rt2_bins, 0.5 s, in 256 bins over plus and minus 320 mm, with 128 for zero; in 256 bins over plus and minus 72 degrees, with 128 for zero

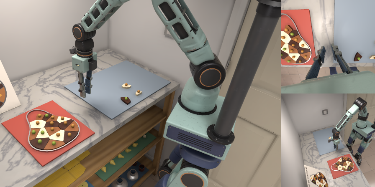R 511 54 101, 1 1 -100, -3 -100 -1, 27. Base. Camera -31 780 719, 29 -77 -56, -90 -42 10

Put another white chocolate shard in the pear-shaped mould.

0 95 80 126 128 128 98 201 128 128 128
